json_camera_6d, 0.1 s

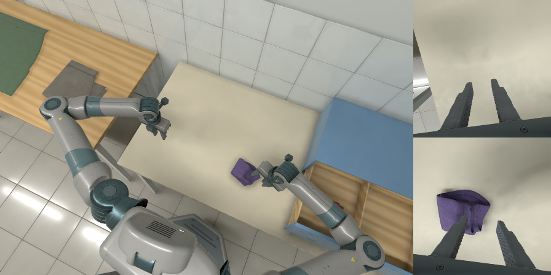R 241 189 1216, -19 23 96, 70 71 -3, 58. L -221 -12 1261, -1 40 92, 90 40 -17, 36. Base. Camera 1264, 0 -40 -92
{"right": {"position": [0.241, 0.189, 1.216], "rotation": [0.683, -0.668, 0.295, 0.705, 0.709, -0.027], "gripper": 0.058}, "left": {"position": [-0.221, -0.012, 1.261], "rotation": [0.430, -0.828, 0.360, 0.903, 0.397, -0.167], "gripper": 0.036}, "base": [0.000, 0.000, 0.000]}

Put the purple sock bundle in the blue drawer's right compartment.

{"right": {"position": [0.203, 0.153, 1.214], "rotation": [0.880, -0.432, 0.196, 0.472, 0.838, -0.272], "gripper": 0.088}, "left": {"position": [-0.222, -0.013, 1.262], "rotation": [0.430, -0.827, 0.361, 0.903, 0.396, -0.168], "gripper": 0.036}, "base": [0.000, 0.000, 0.000]}
